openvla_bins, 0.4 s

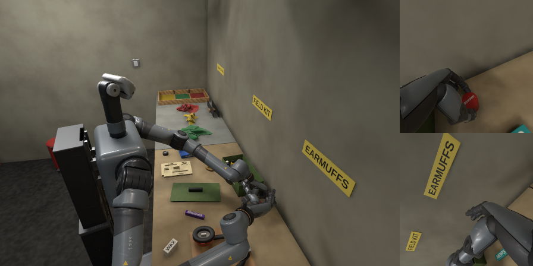R 226 217 852, 10 -51 85, 93 34 10, 96, tips 17 -13 122, 29 106 123, 6 107 125, -18 107 121. L 314 367 1148, 3 99 15, -99 5 -15, 21, tips 16 -17 123, 25 -67 124, 6 -43 72, -13 -40 64. Base. Camera 1709, -1 -88 -48

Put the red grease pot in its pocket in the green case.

128 128 128 128 128 128 255 128 128 128 128 128 128 128 128 128 128 128 128 127 121 124 128 128 128 16 128 126 128 127 130 128 128 128 125 128 128 125 128 128 128
